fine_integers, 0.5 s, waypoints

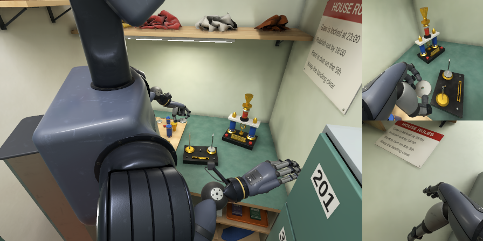R 469 -83 1138, 84 -2 -54, 54 -2 84, 96, tips 15 -12 123, 21 106 124, 4 106 125, -13 107 122, -28 104 102. L 339 481 1015, 15 -40 -90, -95 -32 -2, 23, tips 17 -21 107, 17 -71 108, 7 -45 63, -10 -43 57, -22 -42 51. Base. Camera 78 -361 1602, 24 80 -55, 96 -29 -1
46866,-8346,113812,16320,15854,8716,9600,1495,-1210,12304,2111,10571,12422,395,10637,12530,-1255,10674,12161,-2815,10440,10221,33856,48137,101452,23113,-16695,5348,2262,1665,-2058,10699,1713,-7144,10801,655,-4495,6318,-1005,-4288,5661,-2180,-4175,5131,0,0,0

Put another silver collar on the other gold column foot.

46875,-8324,113826,16316,15858,8723,9600,1492,-1200,12307,2113,10562,12425,393,10631,12533,-1256,10666,12164,-2815,10434,10224,35280,45169,98047,23481,-16304,5454,731,1644,-2438,10530,1791,-6617,10596,654,-4461,6603,-1008,-4190,5737,-2080,-4075,5331,1,4,-1
